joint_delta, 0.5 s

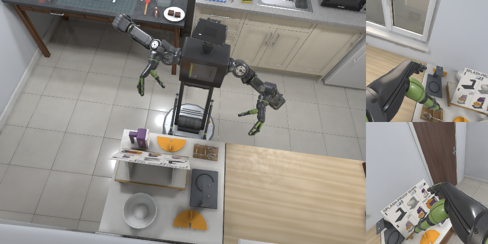R joints 20 117 27 144 -94 69 -39, 367 -241 1294, 66 49 -57, 59 -81 -1, 96, tips 15 -12 123, 21 106 124, 4 106 125, -13 107 122, -28 104 102. L joints 35 60 11 134 70 -91 89, 423 271 1217, 41 -66 -63, -86 -51 -1, 96, tips 15 12 123, 21 -106 124, 4 -106 125, -13 -107 122, -28 -104 102. Torso joints 451. Base. Camera 1040 -49 2295, -46 -1 -89, -17 98 8

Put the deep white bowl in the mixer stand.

R500498499500499500499500 L502500497500499500501500 B466372623
